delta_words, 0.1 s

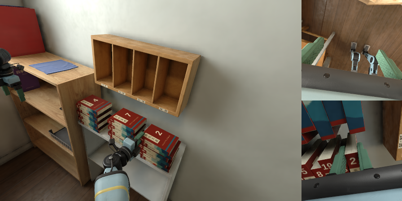R 17 549 538, 52 1 85, 1 -100 1, 23. L -679 463 670, 0 100 0, 93 0 -36, 110. Base. Camera 685, 6 52 85, 99 -12 0

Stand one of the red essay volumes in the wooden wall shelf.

R left 1 up 3 near 2 close 23 L right 0 B500500500
